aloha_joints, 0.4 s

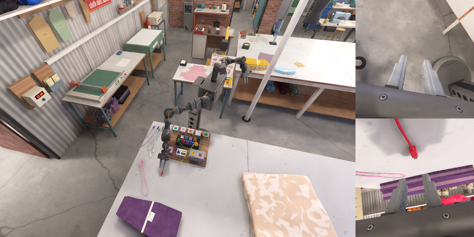R joints 99 138 -128 77 -5 -11 -80, -39 -926 961, 23 -76 -60, 96 28 1, 27. L joints 100 107 -75 127 -79 17 86, 334 523 1165, 46 -27 -85, -50 -87 0, 27. Torso joints 835. Base. Camera 425 -1397 2391, -34 57 -75, 87 50 -1
[1.750, 1.870, -1.307, 2.221, -1.387, 0.303, 1.500, 0.24, 1.726, 2.412, -2.236, 1.341, -0.095, -0.197, -1.397, 0.24, 0.835, 0.000, 0.000, 0.000]

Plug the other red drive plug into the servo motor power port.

[1.751, 1.870, -1.305, 2.222, -1.388, 0.303, 1.502, 0.24, 1.846, 2.412, -2.308, 1.245, -0.051, -0.164, -1.483, 0.24, 0.834, 0.000, 0.000, 0.000]
